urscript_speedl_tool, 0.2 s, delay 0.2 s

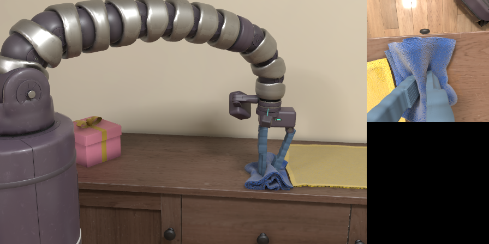R 229 679 1581, -2 100 -1, -100 -2 2, 13. Camera 1506, 0 32 95, 100 0 0

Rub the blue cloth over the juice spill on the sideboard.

speedl(in_tool([-0.095, 0.075, 0.002, 0.00, 0.00, 0.00]), a=5)
rq_move(254)
